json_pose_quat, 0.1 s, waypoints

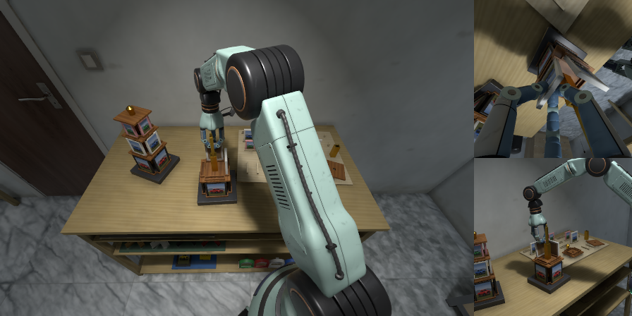R 553 -74 227, -13 8 -99, -86 48 15, 3, tips 0 -17 146, 5 3 146, -6 3 146. Base. Head -34 47. Camera 35 166 764, 56 -38 -74, -56 -83 0
{"arm": {"position": [0.553, -0.074, 0.227], "rotation": [0.035, 0.506, -0.859, -0.067], "gripper": 0.003, "thumb": [0.000, -0.017, 0.146], "index": [0.005, 0.003, 0.146], "middle": [-0.006, 0.003, 0.146]}, "base": [0.000, 0.000, 0.000], "head": [-0.593, 0.826]}

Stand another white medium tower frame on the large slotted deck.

{"arm": {"position": [0.548, -0.072, 0.223], "rotation": [0.046, 0.501, -0.859, -0.093], "gripper": 0.004, "thumb": [0.000, -0.001, 0.139], "index": [-0.014, -0.008, 0.132], "middle": [0.012, -0.007, 0.133]}, "head": [-0.583, 0.824]}
